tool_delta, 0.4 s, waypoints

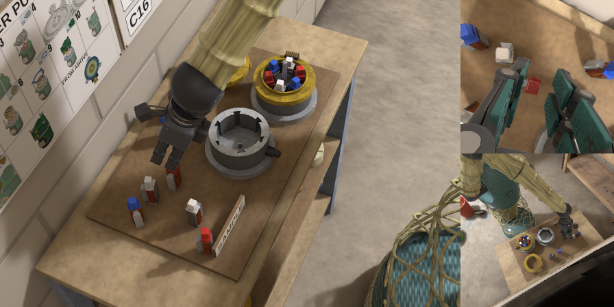R -167 979 688, -33 94 10, 29 0 96, 30. Camera 1105, -4 82 57, 100 5 0

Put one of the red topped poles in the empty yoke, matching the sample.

R502500528499500502500
